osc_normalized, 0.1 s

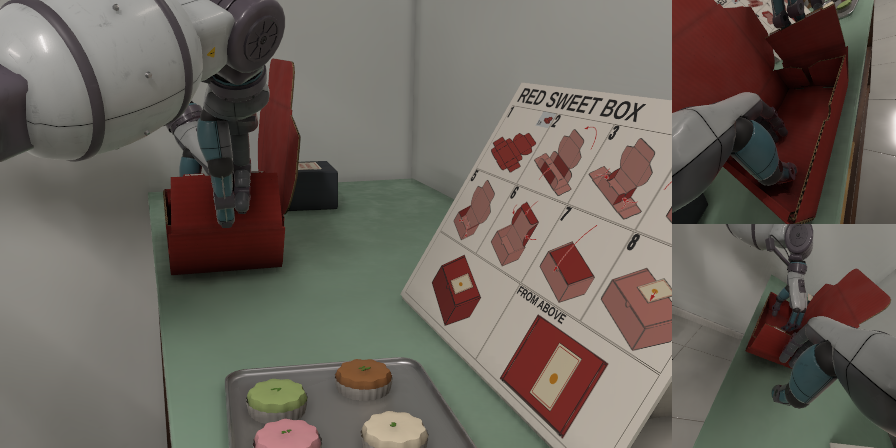R 707 -32 115, 0 2 -100, 19 98 2, 46, tips 21 25 153, 30 91 155, 6 92 155. L 712 222 23, 0 0 -100, -70 71 0, 52, tips 21 -22 153, 30 -95 154, 5 -93 154. Base. Camera 616 -917 318, 25 94 -25, 97 -25 0

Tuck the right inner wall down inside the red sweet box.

[0.008, 0.096, 0.007, 0.037, -0.006, 0.053, 0.22, 0.000, 0.000, 0.000, 0.000, 0.000, 0.000, 0.000, 0.000, 0.000, 0.000, 0.000, 0.000, 0.000, 0.000, 0.000, 0.17, 0.000, 0.000, 0.000, 0.000, 0.000, 0.000, 0.000, 0.000, 0.000, 0.000, 0.000, 0.000]
